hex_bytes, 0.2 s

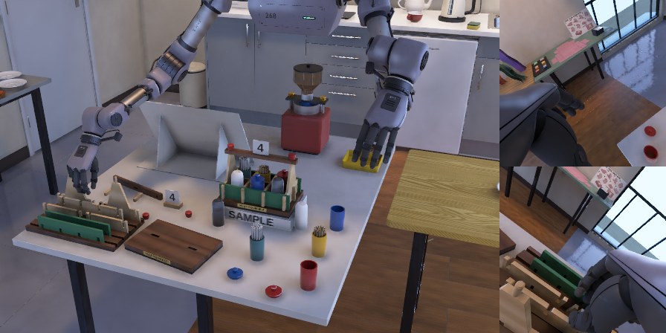R -514 837 1548, 1 100 0, -36 0 -93, 20, tips 15 29 125, 22 64 126, 5 64 125, -11 40 66, -27 37 60. L 268 528 1161, -12 98 14, 48 -7 87, 96, tips 15 12 123, 26 -105 124, 5 -106 125, -16 -106 122, -40 -102 103. Base. Camera 966, 0 44 90, 100 1 0

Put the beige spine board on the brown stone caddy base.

7AD7E6910800800800E218008327F38037EE7FA8007EA7F97FE7FF7F3800800800800800800800800800000800800800800800800800800800800800800800800800800800800
